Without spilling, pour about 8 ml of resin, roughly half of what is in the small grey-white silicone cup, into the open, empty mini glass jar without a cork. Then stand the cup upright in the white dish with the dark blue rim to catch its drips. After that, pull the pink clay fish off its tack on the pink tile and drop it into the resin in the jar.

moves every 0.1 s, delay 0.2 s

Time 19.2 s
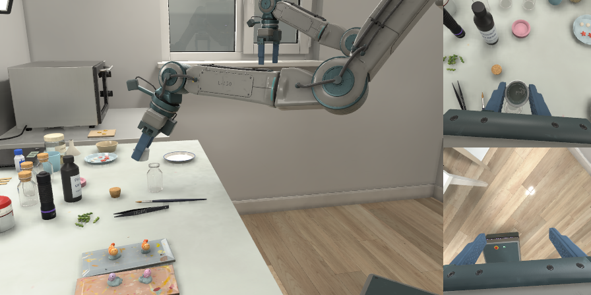C515 R545517628500600500557500582110e615496580 L444564475452587506513500599038e553515433

hold
hold
hold
hold
hold
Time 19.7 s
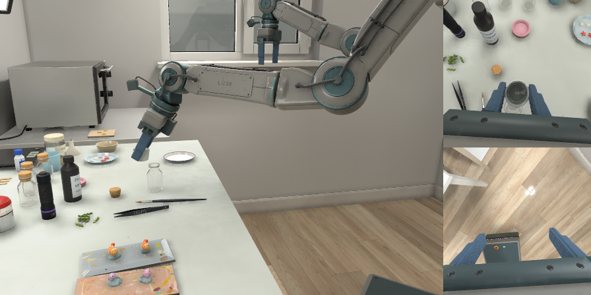C515 R545517628500600500557500582110e615496580 L444564475452587506513500599038e553515433

hold
hold
hold
hold
hold
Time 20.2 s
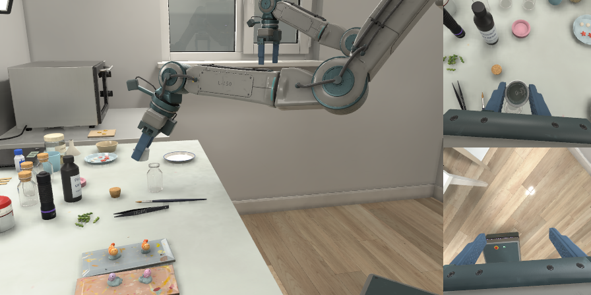C515 R545517628500600500557500582110e615496580 L444564475452587506513500599038e553515433

hold
hold
hold
hold
hold
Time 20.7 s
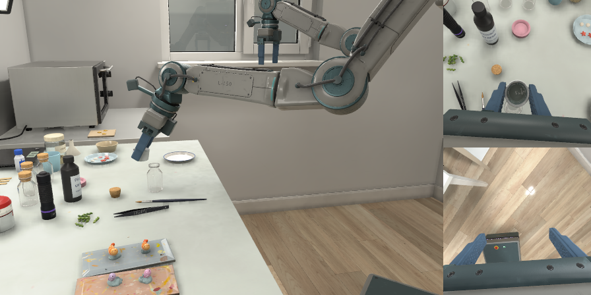C515 R545517628500600500557500582110e615496580 L444564475452587506513500599038e553515433

hold
hold
hold
hold
hold
